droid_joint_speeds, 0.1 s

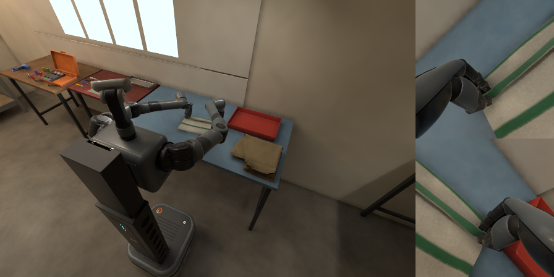R joints 69 29 -66 52 66 -61 27, 739 -135 35, -25 -5 -97, 95 18 -26, 6, tips 16 36 124, 24 57 126, 6 60 125, -14 62 123. L joints 65 31 -65 64 56 -67 48, 712 109 32, -26 0 -97, -97 -1 26, 6, tips 16 -36 123, 24 -57 126, 6 -59 124, -14 -61 123. Torso joints 620. Base. Camera -324 -508 965, 66 28 -70, 40 -92 1

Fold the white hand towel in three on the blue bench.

[-0.15, 0.21, -0.01, 0.42, -0.27, 0.18, 0.28, 0.43, 0.004, -0.029, -0.009, 0.000, -0.017, -0.010, 0.000, -0.008, -0.010, 0.000, 0.000, 0.000, -0.04, 0.16, -0.13, 0.27, -0.18, 0.20, 0.26, 0.38, -0.001, 0.015, -0.008, 0.001, -0.027, -0.008, 0.000, -0.030, -0.010, 0.000, 0.000, 0.000, 0.002, 0.000, 0.000, 0.00]
